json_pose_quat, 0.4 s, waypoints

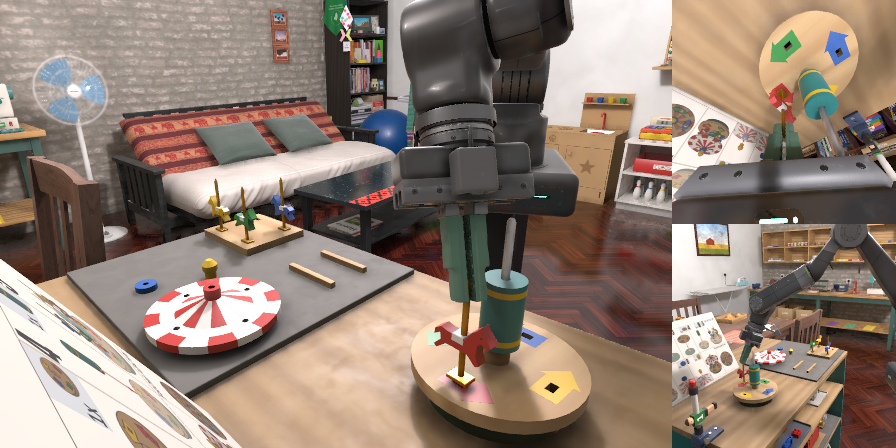R 739 -68 140, 38 15 -91, -37 93 0, 5. Base. Camera 1096 -72 325, -89 -29 -34, -30 95 -3
{"arm": {"position": [0.739, -0.068, 0.140], "rotation": [0.205, -0.182, 0.961, 0.040], "gripper": 0.005}, "base": [0.000, 0.000, 0.000]}

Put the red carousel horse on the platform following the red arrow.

{"arm": {"position": [0.739, -0.068, 0.136], "gripper": 0.024}}
